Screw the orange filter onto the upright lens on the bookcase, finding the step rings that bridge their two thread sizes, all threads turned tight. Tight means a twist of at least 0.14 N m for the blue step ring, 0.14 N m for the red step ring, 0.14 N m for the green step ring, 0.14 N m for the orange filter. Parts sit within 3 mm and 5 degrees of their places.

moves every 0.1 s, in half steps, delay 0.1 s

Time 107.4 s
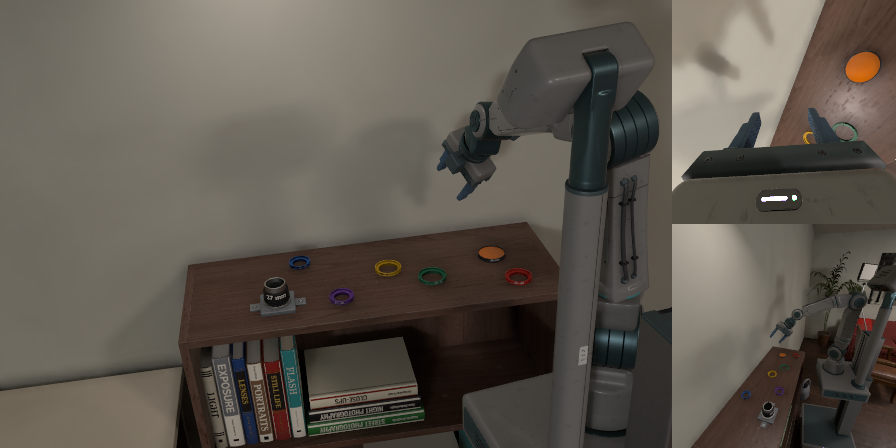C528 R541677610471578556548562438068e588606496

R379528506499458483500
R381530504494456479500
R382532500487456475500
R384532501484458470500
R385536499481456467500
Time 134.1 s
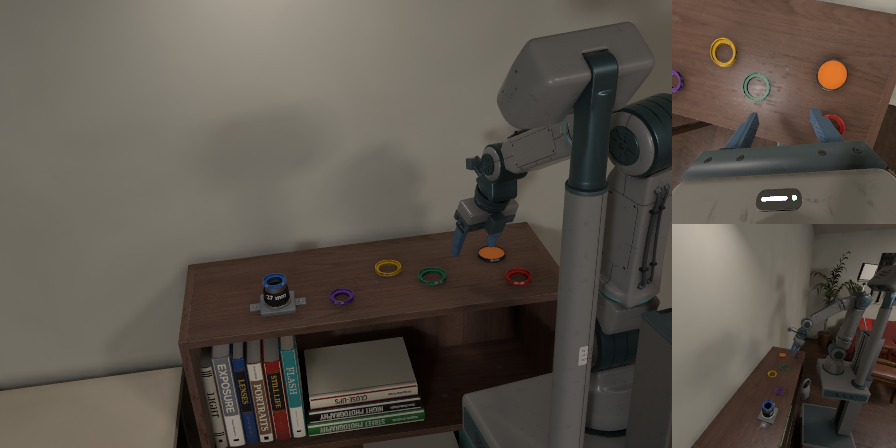C528 R554700578483595526589504546074e597606491

R593544498468466475500
R561548498478478485500
R532542500486488491500
R513526500
R504512499
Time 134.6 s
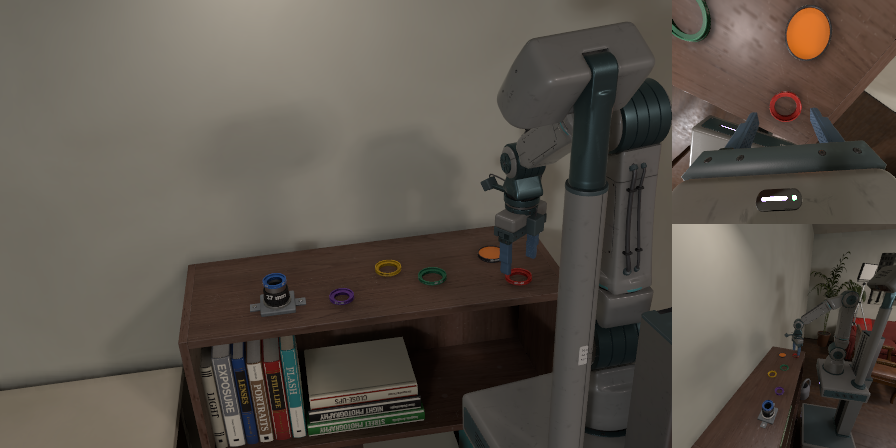C528 R575711578499600500574500568074e595605506

hold
hold
R499500502
hold
hold
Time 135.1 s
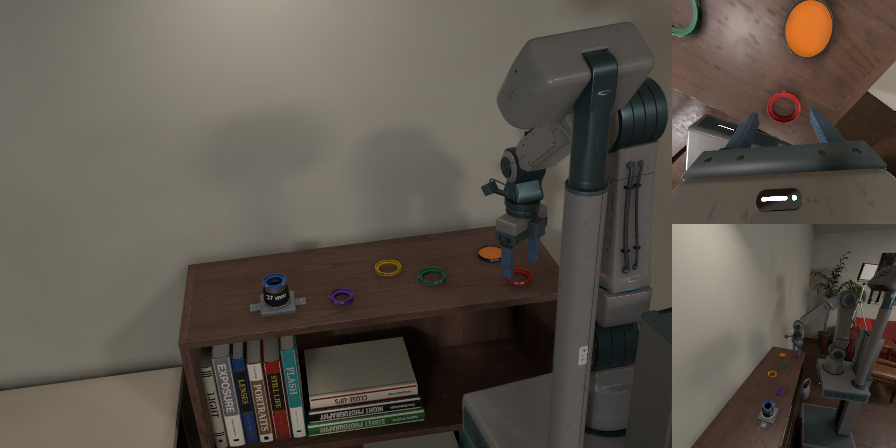C528 R575713578500600500574500568074e595605508

R499512502
R497524503500500500494
R496526505
R499520504
R500512500
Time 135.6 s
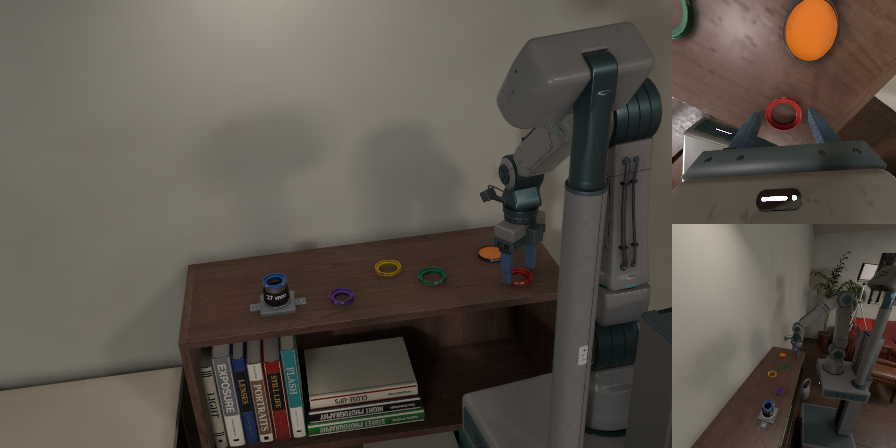C528 R575717579500600500574500568068e595605511

R501508498
R500504500
hold
R500498500500500500460
R500500500500500500460
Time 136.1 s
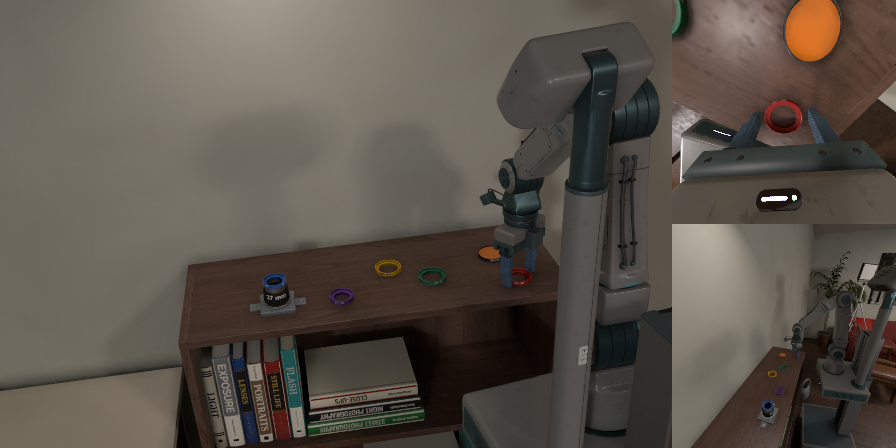C528 R575719579500600500574500568068e594605513

R500500500500500500460
R500500500500500500490
R500500500500500500490
R500500500500500500490
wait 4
R498480499
R490458499500496500500
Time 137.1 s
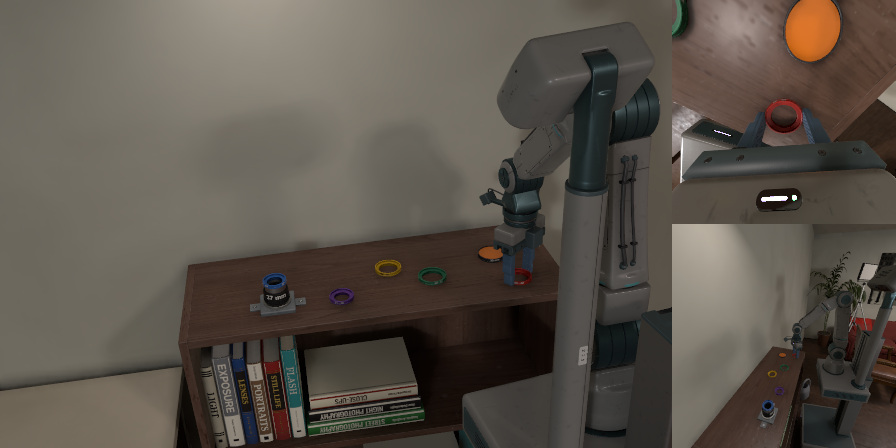C528 R575718579500600500574500568053e594605513

R463442497500476500500
R432434497500454500500
R403444496500436500500
R385460493500426500500
R377474492499422502500
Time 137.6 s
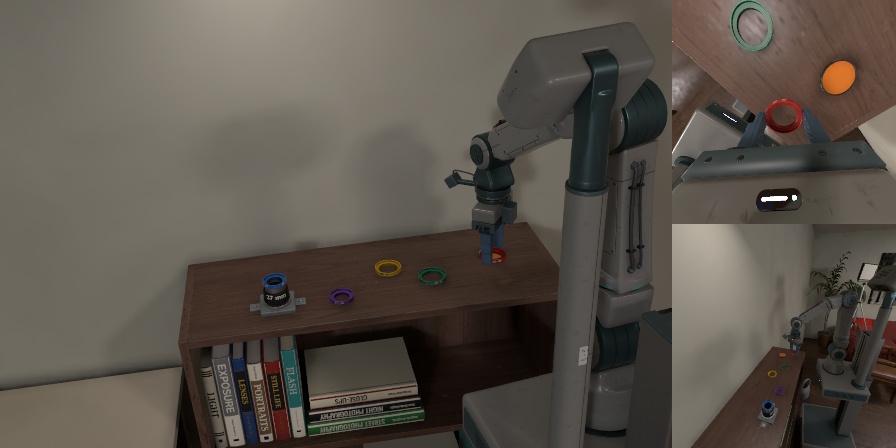C528 R558703578501600500543500590053e594605507

R376480494499422502500
R377484492499422502500
R375486492499422502500
R374488494500424500500
R374490494500424500500
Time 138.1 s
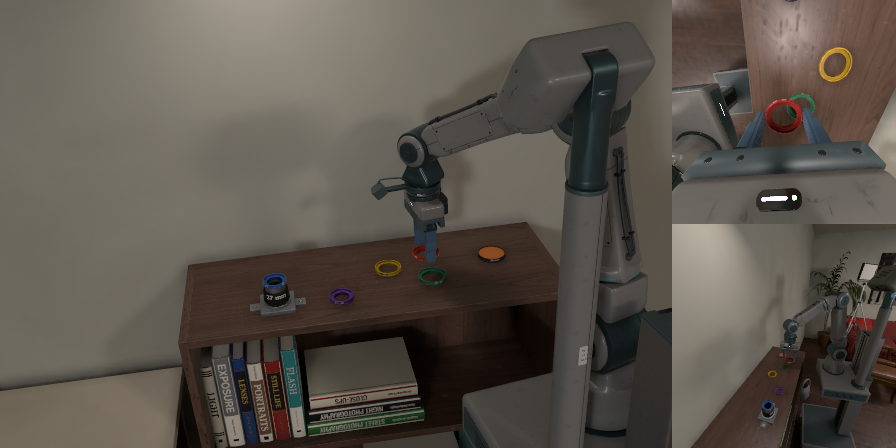C528 R523698575500600500470500595053e586606519

R374492494499422502500
R375494492499422502500
R375494492499422502500
R374494494499422502500
R374496494499422502500
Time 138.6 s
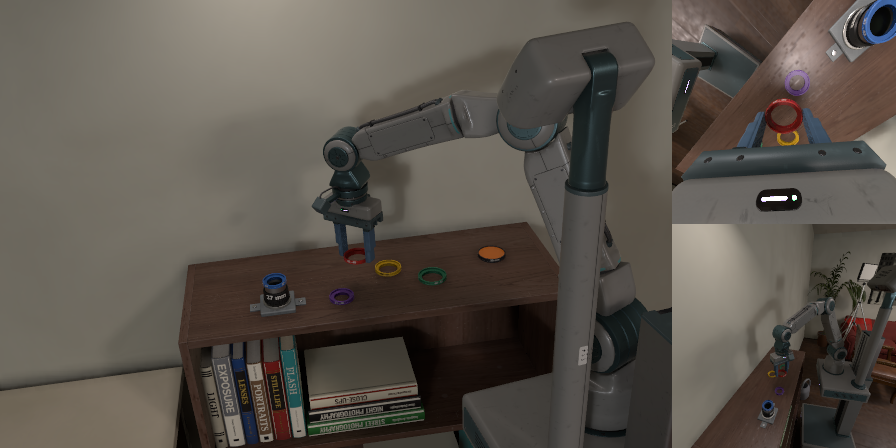C528 R488696572501600500413501549053e569615537

R375498492499424502500
R377502492499428502500
R387506493499436502500
R409512494502456501500
R436516497502476501500
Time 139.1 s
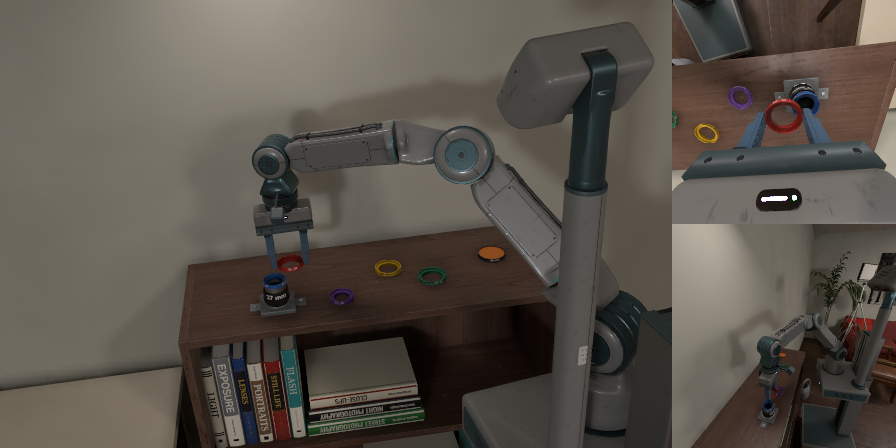C528 R456697570501600499401501486053e544634549

R465514497501490503500
R489510501
R499504502
R502502501
hold
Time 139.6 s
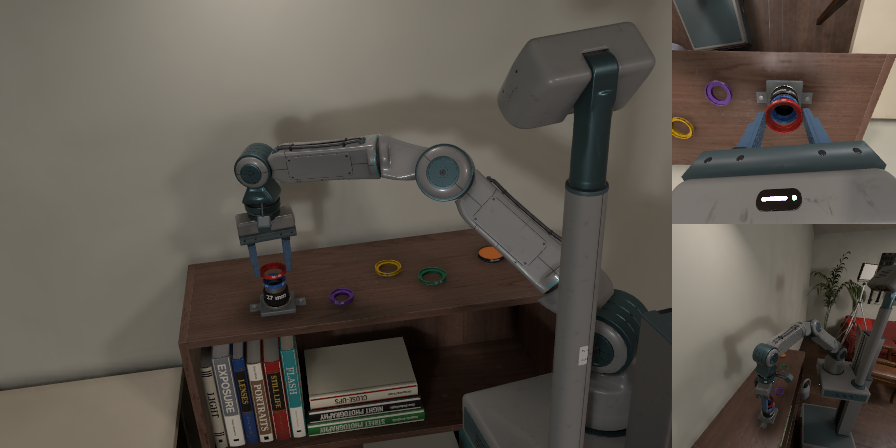C528 R449700569500600500402500479053e535642549

hold
hold
hold
R501510498
R501520498
R500520500
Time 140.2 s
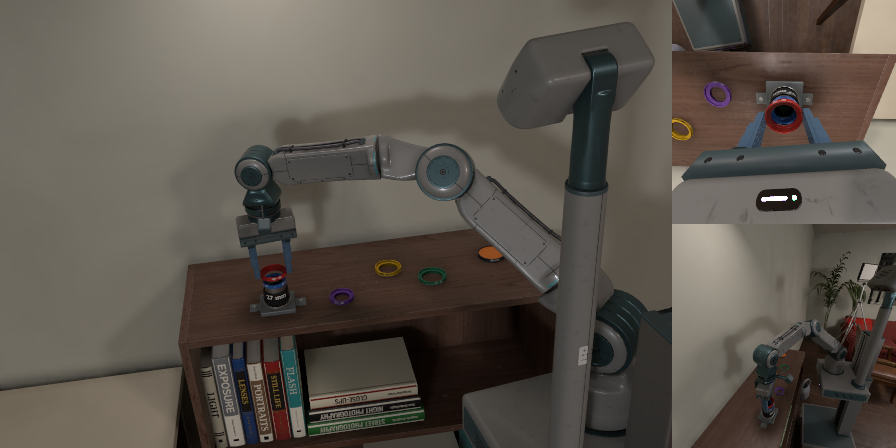C528 R449701569500600500402500479053e536642549

R500516500500502500500
R500508500500516500500
R500508500499534497500
R500508500500564500500
R500508500500590500500
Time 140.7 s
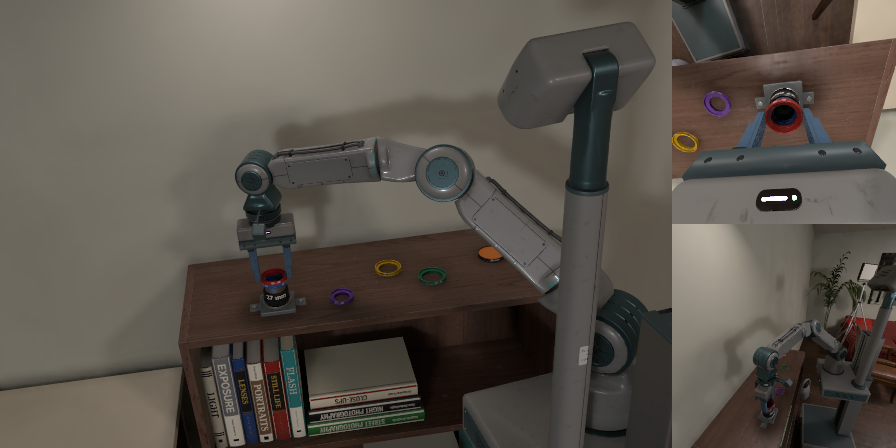C528 R449703569500600500400500497053e535642549

R502508501501602498500
R502508501501604498500
R502508501500604500500
R501508503501604498500
R502506501501606498500
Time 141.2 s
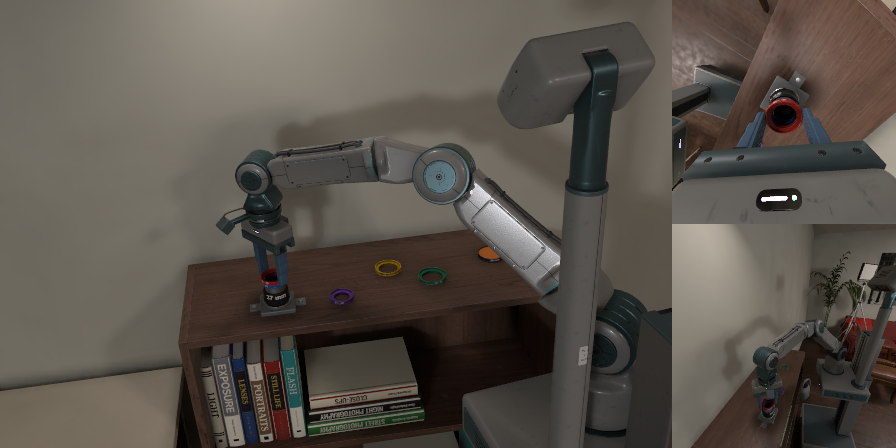C528 R449703569499600500439500579053e534640544

R502506501501606498500
R502506501501604498500
R502506501503604499500
R502506501503606499500
R502504501501606498500
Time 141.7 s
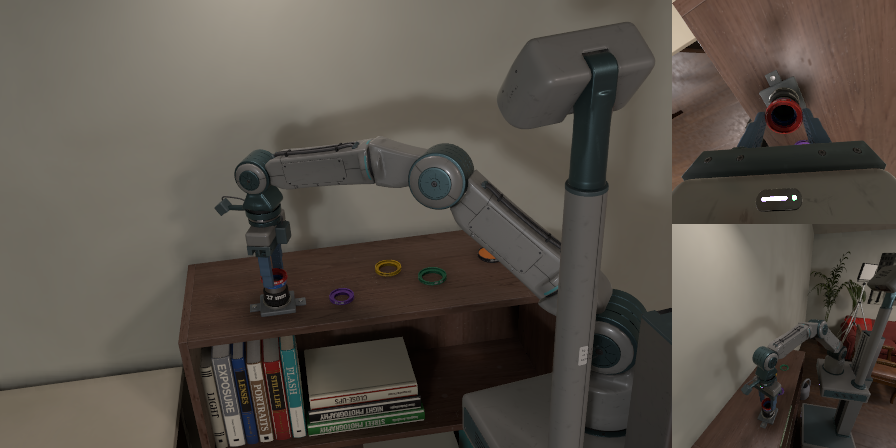C528 R449703569500600500532500595053e532639540

R502504501501604498500
R502504501503604499500
R502504501503604499500
R502504501501604498500
R502502501501606498500
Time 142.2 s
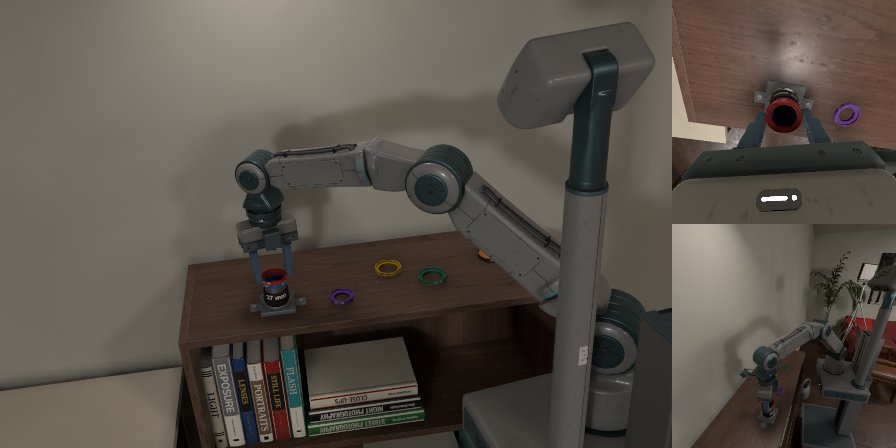C528 R449703569499600500596501527053e531638536

R500502500501606498500
R500502500501604498500
R500502500501600498500
R500502500501588498500
R500502500499570497511
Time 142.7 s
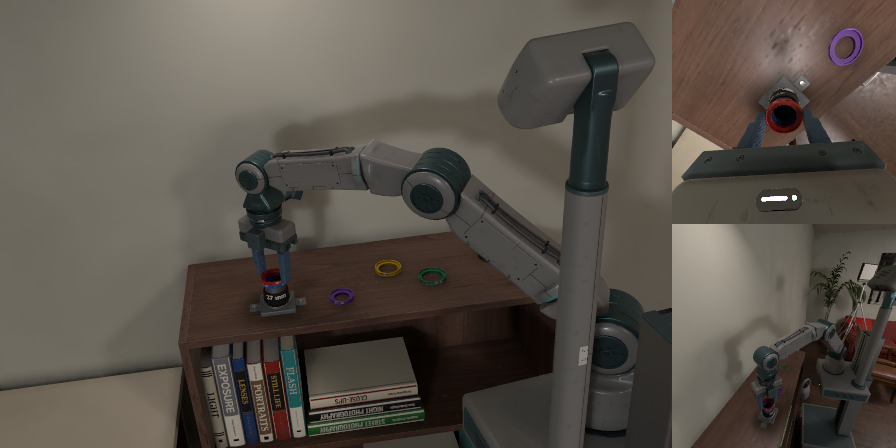C528 R449703569499600500577501436053e529638531

R500502500499542497500
R500502500501512498500
R503498499500462500500
R503498499499416502500
R501498503500396500500
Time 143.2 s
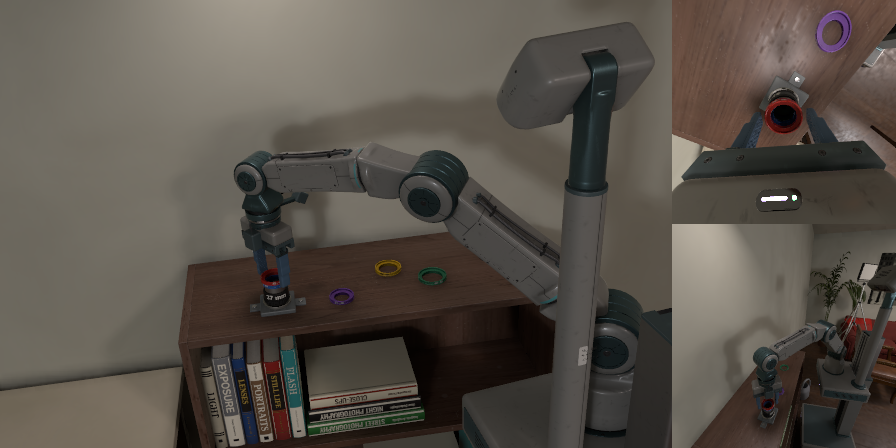C528 R449704569500600500574500432064e528639530

R499500502498392499500
R500502500498392499500
R502500501500394500500
R502498501499394502500
R501500498498394499500
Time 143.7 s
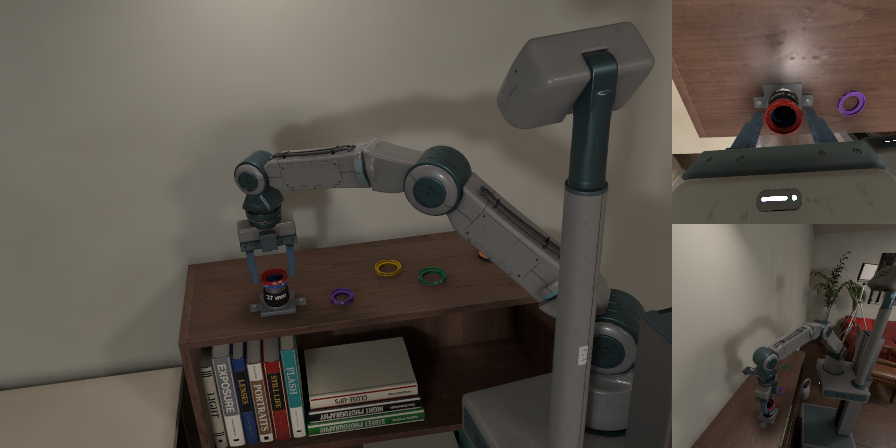C528 R449704569500600500596500527064e530639535

R500500500498394499500
R500500500498392499500
R500500500500392500500
R500500500499394502500
R500500500497394501500
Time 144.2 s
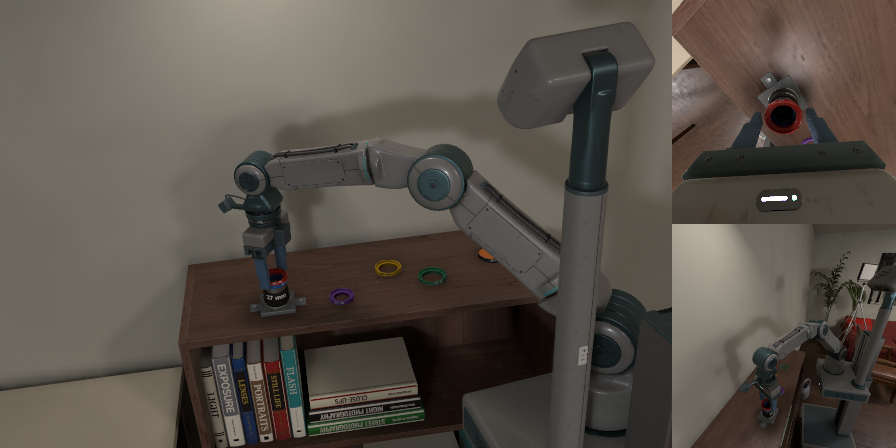C528 R449704569500600500519500598064e532639540

R502500501500394500500
R500500500500394500500
R500498500500392500500
R502500501498392499500
R502500501498394499500
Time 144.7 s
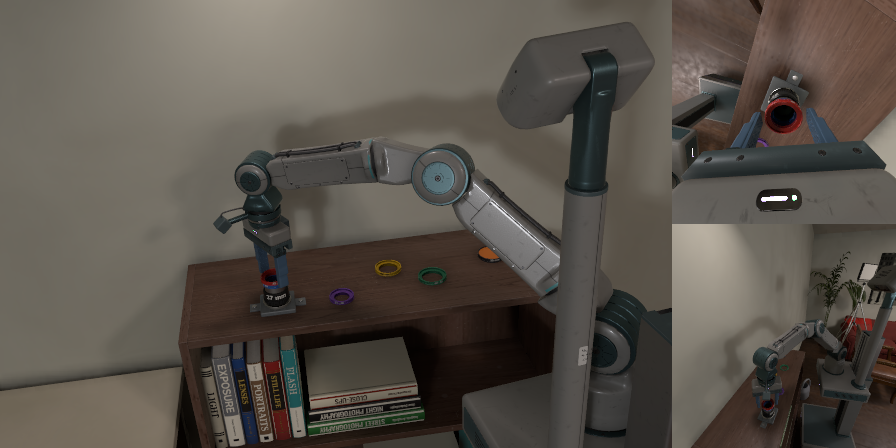C528 R449703569500600500434500575064e534640544

R500500500498394499500
R500500500500396500500
R500500500499410502500
R500500500497430501500
R500500500500462500500
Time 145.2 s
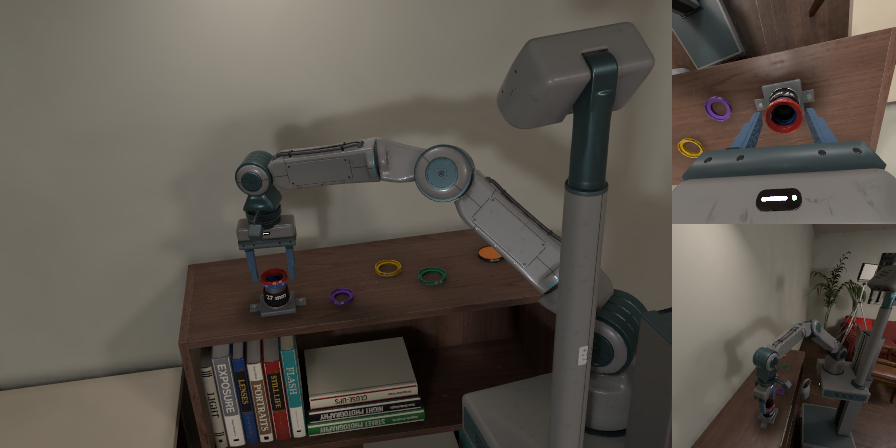C528 R449704569500600500400500492064e535642548

R500500500500488500500
hold
hold
R500500500500504500460
R500500500500514500460
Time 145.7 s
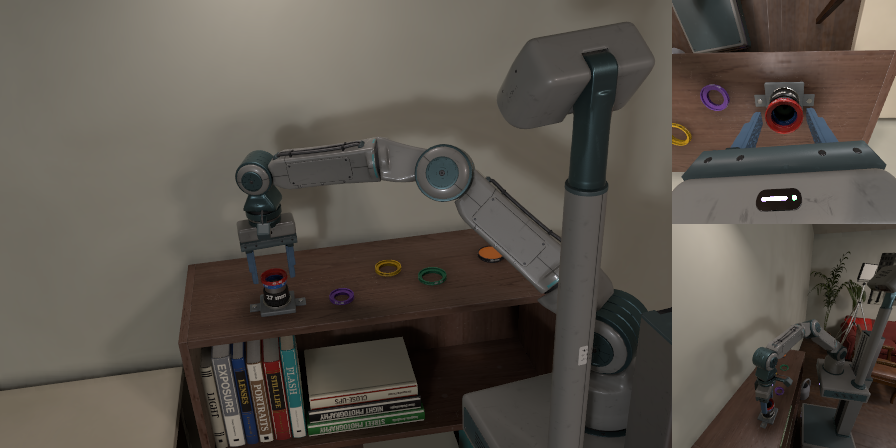C528 R449704569500600500402500482064e535642549

R501500498500550500460
R500500500502586501490
R500498500502604501490
R500498500500606500490
R500498500500606500500
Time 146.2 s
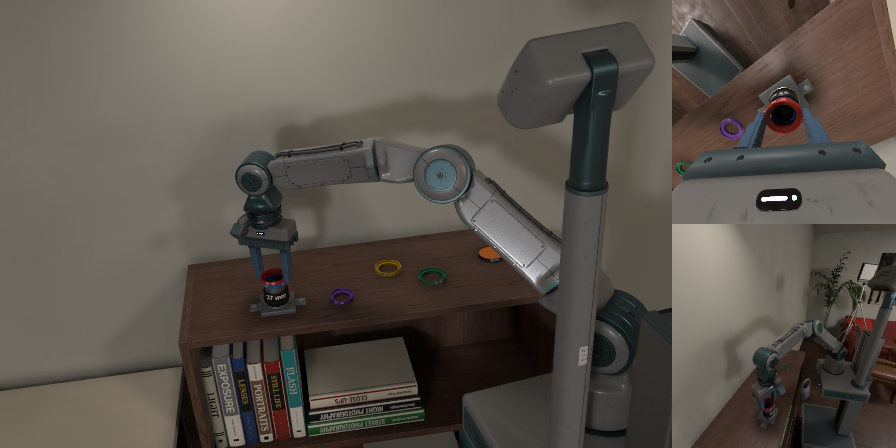C528 R449704569500600500411500546052e535641547

R500498500503608499500
R500498500503608499500
R500498500502606501500
R500498500502606501500
R500498500502608501500
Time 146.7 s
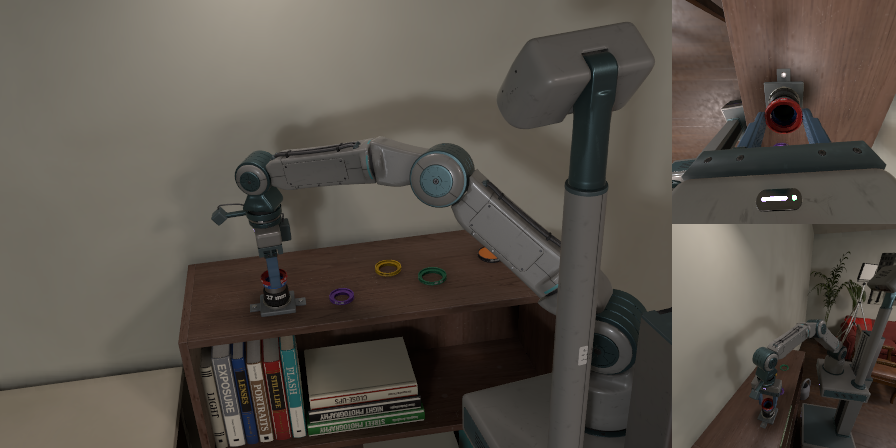C528 R449704569500600500492500600052e533640542

R499498502502608501500
R499498502503606499500
R499498502503606499500
R499498502503606499500
R499498502503606499500
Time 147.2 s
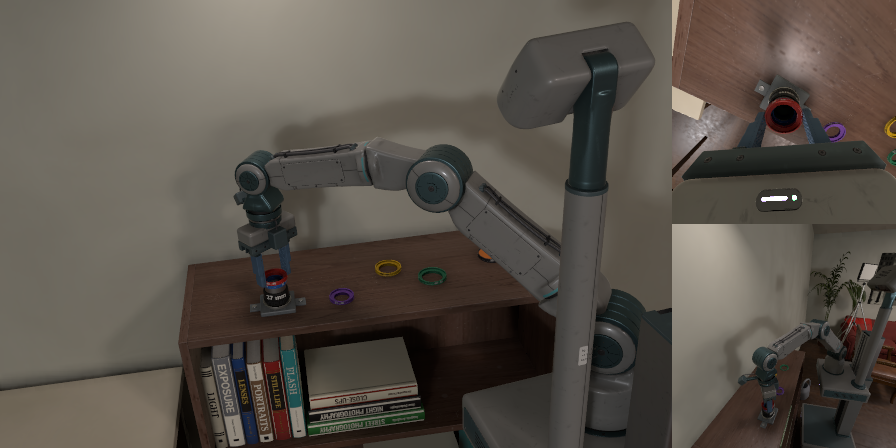C528 R449704569500600499580501560052e531639537

R499498502503608499500
R501498503503608497500
R501498503503606497500
R501498503503606497500
R501498503501604498500
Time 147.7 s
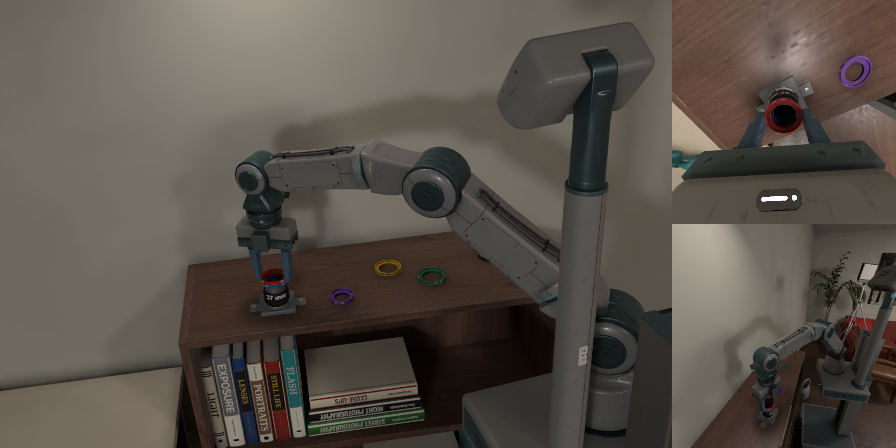C528 R449704569499600500593500464052e530638533

R501498503501590498500
R502498501501570498512
R502498501501544498500
R502498501501512498500
R502502501500460500500
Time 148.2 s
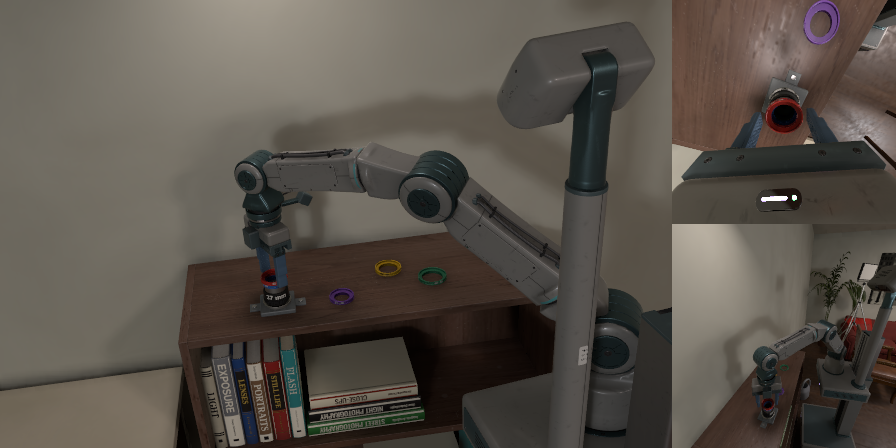C528 R449703569500600500553500415064e528639529

R502502501498414499500
R502500501498394499500
R500500500500392500500
R501500498500392500500
R501500498498392499500
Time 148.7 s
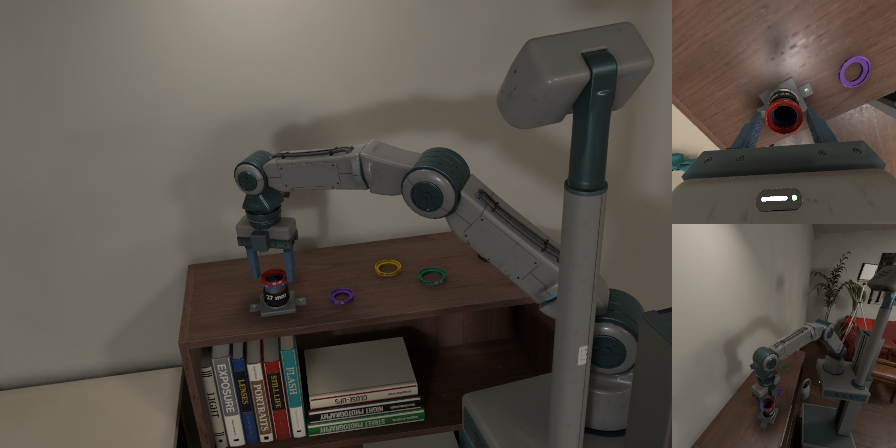C528 R449704569500600500598500482064e529639533

R500500500498392499500
R499500502497392501500
R502498501497392501500
R502500501500392500500
R500500500500392500500
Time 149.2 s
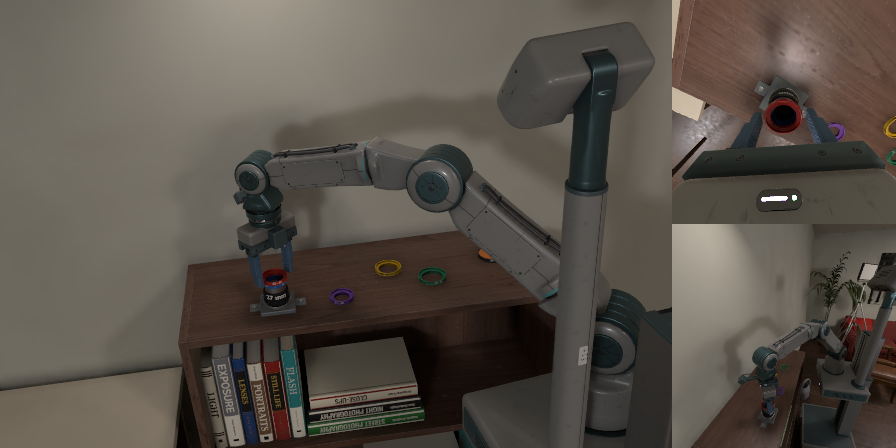C528 R449704570500600500567500575064e531639538

R500500500500392500500
R502500501500392500500
R502500501498392499500
R501500498498392499500
R500500500497392501500
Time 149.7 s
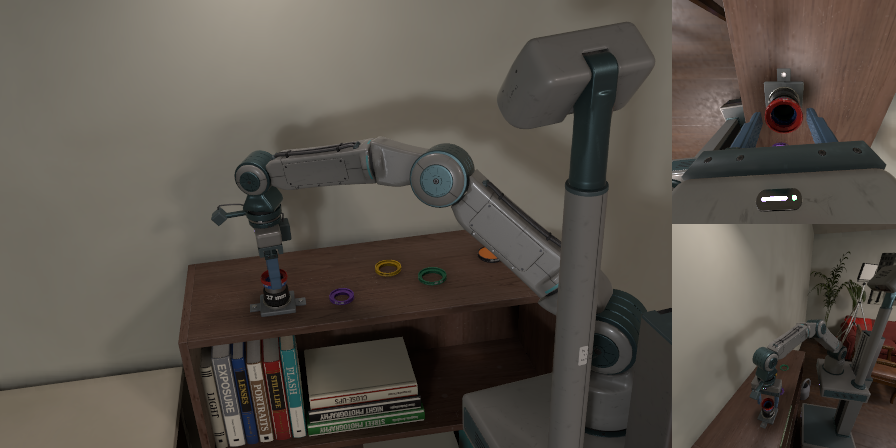C528 R449704569500600500461500592064e533640543

R500498500499392502500
R500500500500392500500
R500500500500392500500
R500500500498396499500
R502498501498410499500
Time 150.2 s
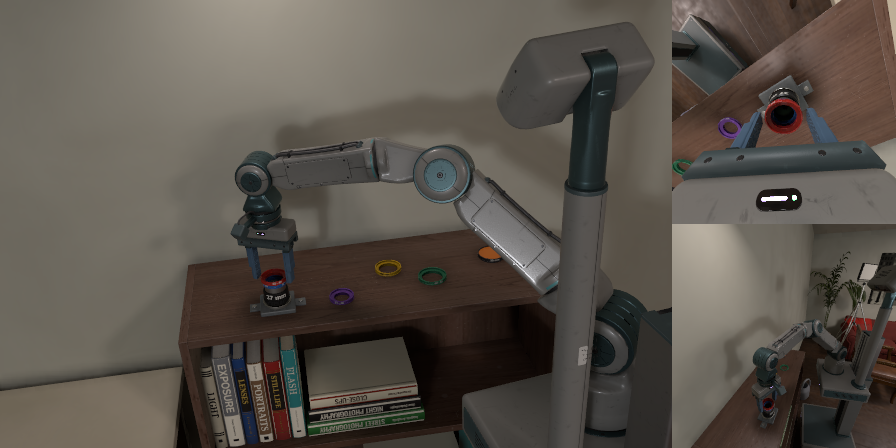C528 R449704569500600500403500525064e535641547

R500500500500430500460
R500500500500458500460
R500500500500488500460
R500500500500538500490
R500500500500584500490
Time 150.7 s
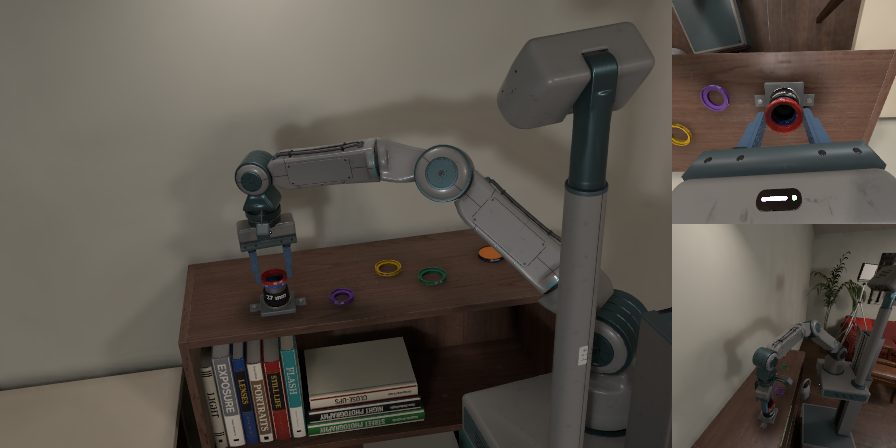C528 R449703569500600500401500486053e535642549

R500500500502604501490
R500500500502608501500
R500500500502608501500
R500500500502608501500
R500500500502608501500
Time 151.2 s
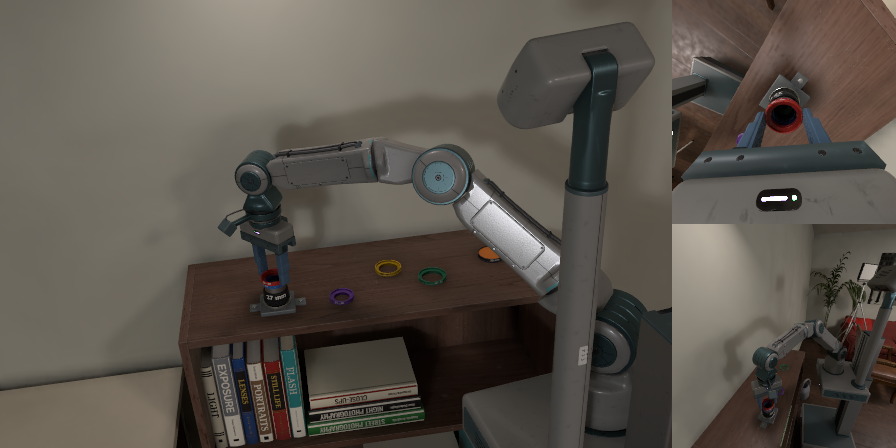C528 R449704569500600500433500574053e534641545

R500500500502608501500
R500500500502608501500
R500500500503606499500
R499500502503606499500
R499500502503608499500
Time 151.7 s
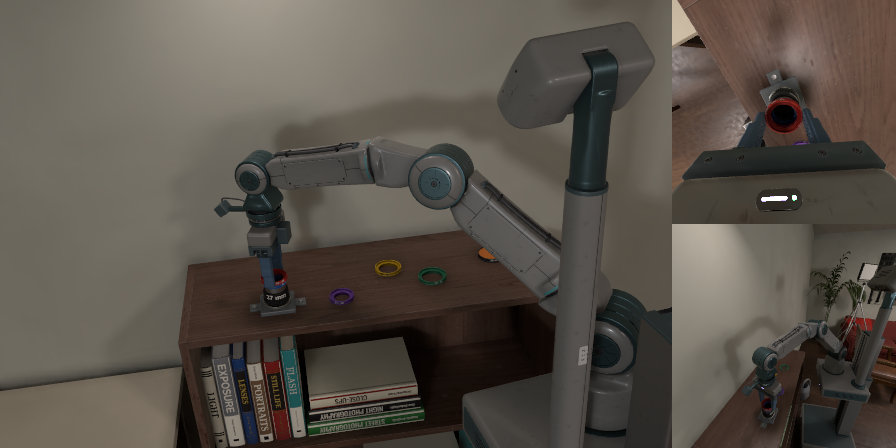C528 R449704569500600499528501596053e532639540

R499500502504608499500
R499500502504608499500
R501500503503608499500
R501500503503606497500
R501500503501606496500
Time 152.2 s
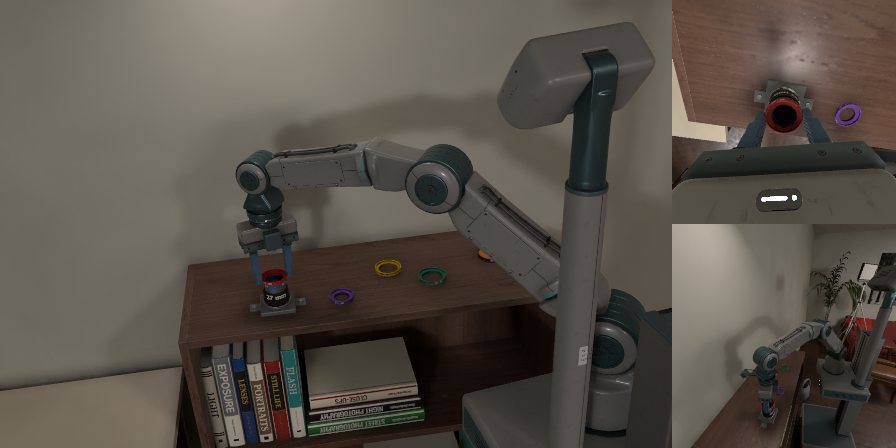C528 R449704569499600499596501526053e531638536

R502500501501608498500
R502500501501608498500
R502500501501604496500
R502498501501590496500
R502498501501570498500
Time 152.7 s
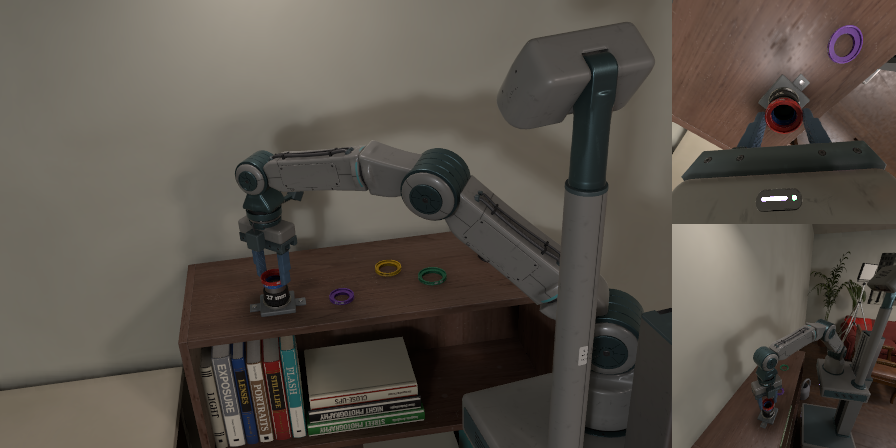C528 R449704569499600500575501434053e529638531

R502498501498540499500
R502498501498516499500
hold
hold
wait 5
R502496501500502500514
